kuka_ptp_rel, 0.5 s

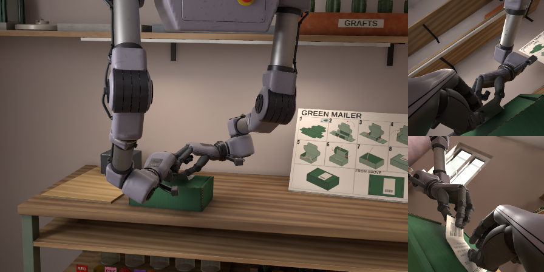R joints -13 -8 89 72 -90 -109, 246 31 91, 1 69 -72, -9 72 69, 7, tips 15 38 123, 22 61 126, 5 61 125, -11 40 66, -27 37 59. L joints -40 2 85 144 -57 -154, 193 61 101, 72 -44 -53, -45 28 -85, 0, tips 15 -38 124, 21 -49 125, 5 -49 124, -12 -43 56, -28 -41 50. Torso joints 623. Base. Camera -1328 380 495, 95 -26 -18, -26 -97 2

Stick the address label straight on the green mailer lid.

R: PTP_REL {A1 0.26, A2 0.11, A3 -0.96, A4 0.12, A5 0.25, A6 -0.64}
R: GRIP(17.8)
R: SET_thumb({thumb_x 0.5, thumb_y -5.8, thumb_z 1.5})
L: PTP_REL {A1 -0.10, A2 0.02, A3 0.20, A4 -0.03, A5 0.09, A6 0.07}
L: SET_thumb({thumb_x -1.3, thumb_y 12.5, thumb_z 3.9})
L: SET_index({index_x 1.0, index_y -8.1, index_z 2.5})
L: SET_middle({middle_x 0.0, middle_y -5.2, middle_z 1.8})
